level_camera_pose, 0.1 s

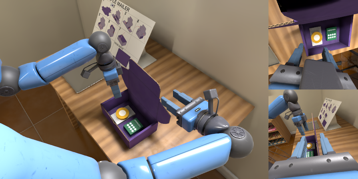R 115 499 377, -56 26 78, 81 1 58, 40. L -78 619 514, 17 98 -9, 27 -13 -95, 59. Base. Camera 774, 0 77 64, 100 0 0
R529625344444526578581501558040 L480655378517598491527487405059 B500500500

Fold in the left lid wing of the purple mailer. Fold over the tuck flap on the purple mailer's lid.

L478648384525596485498485401056
